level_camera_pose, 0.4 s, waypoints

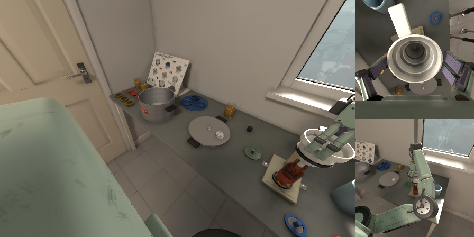R 435 301 232, 0 100 0, -88 0 -48, 120. Base. Camera 548, 0 65 76, 100 0 0
R609575308500600500412500452120 B500500500

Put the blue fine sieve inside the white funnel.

R607565301500600500412500452088
